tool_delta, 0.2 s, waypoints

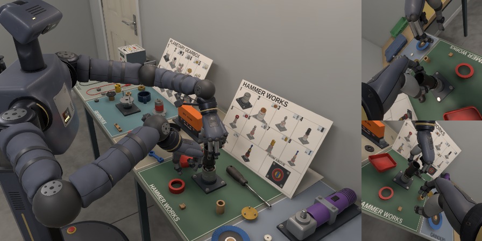R 7 664 782, 0 100 -1, 86 1 51, 35, tips 15 22 124, 23 72 126, 6 71 125, -10 40 66, -21 39 60. L 87 698 906, 0 100 0, -27 0 96, 32, tips 16 -20 124, 24 -67 125, 6 -67 125, -10 -43 56, -22 -42 51. Base. Camera 836, -1 53 85, 100 2 0

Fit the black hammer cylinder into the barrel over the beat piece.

R501500500499500500501t500500500i501500500r500500500l500500500 L500500523500499500485t501473492i499513496m500512495r500500500l501501500 B500500500
